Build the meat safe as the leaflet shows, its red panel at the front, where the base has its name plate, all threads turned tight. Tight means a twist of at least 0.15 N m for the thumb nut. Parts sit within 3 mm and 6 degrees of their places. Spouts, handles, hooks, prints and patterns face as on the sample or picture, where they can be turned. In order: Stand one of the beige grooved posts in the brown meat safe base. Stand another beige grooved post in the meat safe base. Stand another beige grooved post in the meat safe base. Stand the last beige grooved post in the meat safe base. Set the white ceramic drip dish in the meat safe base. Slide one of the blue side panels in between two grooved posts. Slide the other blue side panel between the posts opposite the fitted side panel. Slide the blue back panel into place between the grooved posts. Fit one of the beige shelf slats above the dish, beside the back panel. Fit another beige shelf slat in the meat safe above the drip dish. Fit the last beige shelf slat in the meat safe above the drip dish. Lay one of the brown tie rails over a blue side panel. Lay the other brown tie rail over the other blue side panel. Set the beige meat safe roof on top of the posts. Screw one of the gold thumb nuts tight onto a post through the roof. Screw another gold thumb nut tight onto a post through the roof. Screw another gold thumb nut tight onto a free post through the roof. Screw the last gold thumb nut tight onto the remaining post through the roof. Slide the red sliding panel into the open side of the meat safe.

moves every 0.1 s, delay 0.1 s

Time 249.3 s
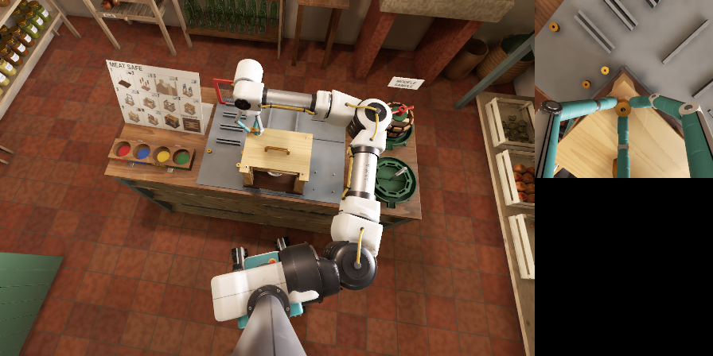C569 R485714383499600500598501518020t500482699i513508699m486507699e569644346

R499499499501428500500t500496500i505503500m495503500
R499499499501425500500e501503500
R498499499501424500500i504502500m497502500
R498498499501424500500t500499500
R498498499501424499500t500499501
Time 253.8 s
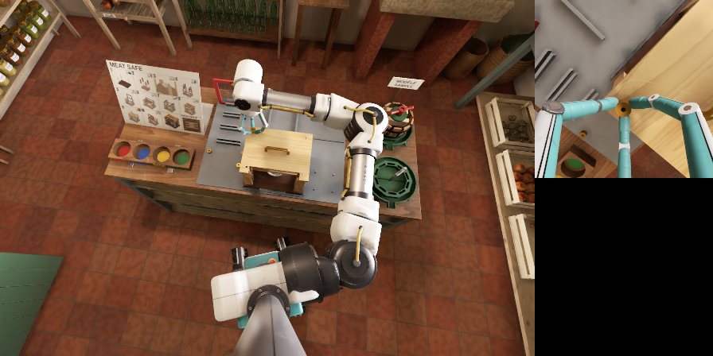C569 R484714382499600500500500400015t500485699i512507698m488507698e569649346

R499499499499575500500
R499498499499575501500
R499499499499575501500e500497500
R499499499499575500500i484489493
R499498499499575500500
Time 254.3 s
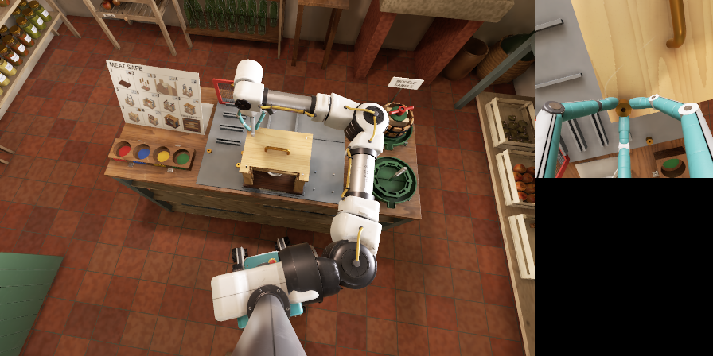C569 R484715383498600500415499448015t500486699i511508699m488507698e569649346

R499499499499575500500
R500499499499575500500e500497500
R500499499499575500500
R500498499500575500500
R499498499500574500500i484488493m515487493
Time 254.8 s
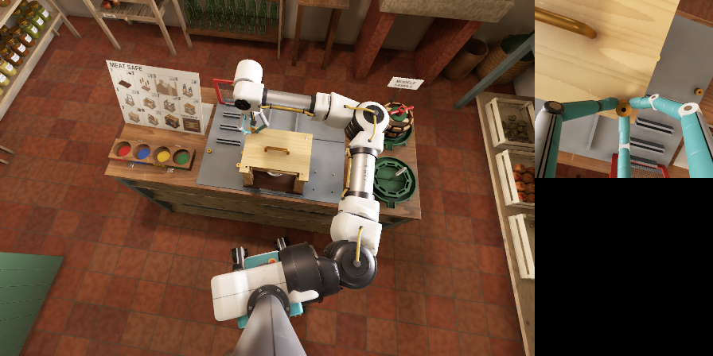C569 R484715383499600500411499545015t500486699i512508699m488508698e569647346

R500498499500574500500e503497499
R500499499499575501500
R500499498499575501500
R500499498499575500500e502496499
R500499498499575500500
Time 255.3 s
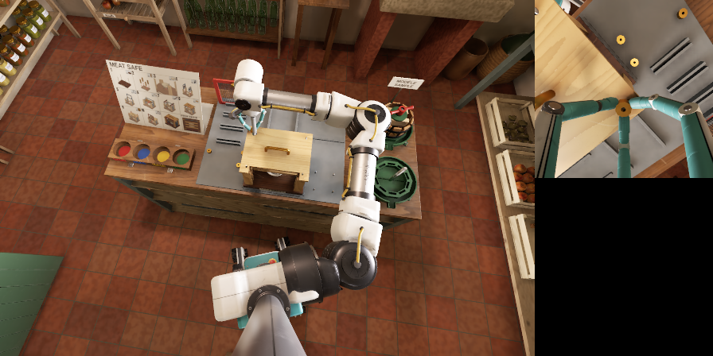C569 R484714383499600500491499600015t500485699i512507699m488507698e569646346

R499499498499575500500
R499499498500575500500
R500499498500575500500e500498500
R499499498500575500500
R499498498499571500500
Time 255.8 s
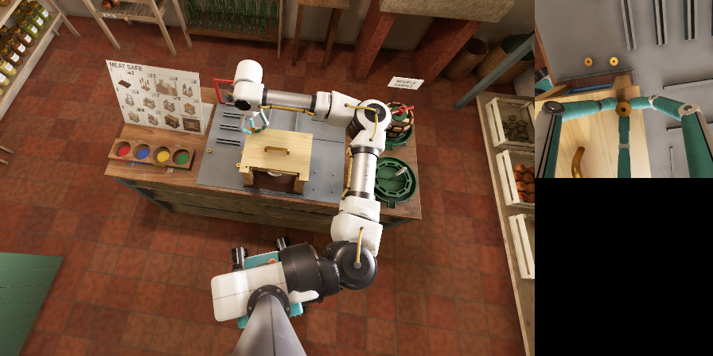C569 R484714383499600501580500560015t500485699i512507699m488507698e569645346

R499499498499552500500
R499499499500530500500i485488493m514486493
hold
hold
R500499499500502500500
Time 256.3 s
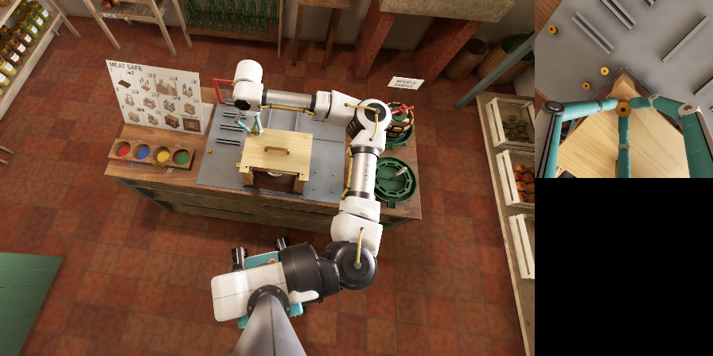C569 R484714383499600500600501509015t500485699i512507698m488507698e569644346

hold
hold
R499498499500498500500t500512496i489491495m511490495e502497499
R499498499500492500500t500504499i496497499m504497499
R499498499501473500500t500499500i501500500m500501500
R499499499501452500500t500499500i501501500m499501500
